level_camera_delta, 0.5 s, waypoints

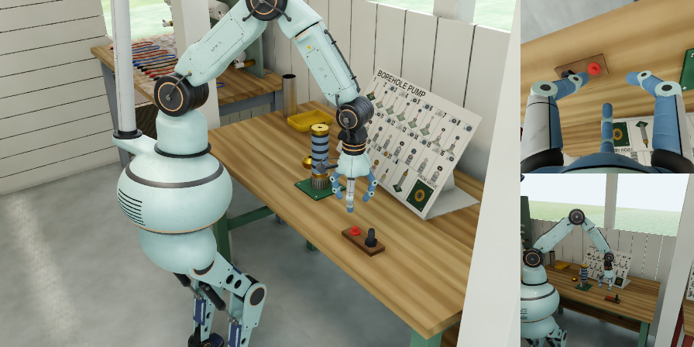R 204 777 1225, 0 100 1, 26 -1 97, 62, tips 0 -39 147, 34 20 146, -33 20 147. Base. Camera 880, -3 49 87, 100 6 0

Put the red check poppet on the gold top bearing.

R507520473499509499501t500500500i500500500m500500500
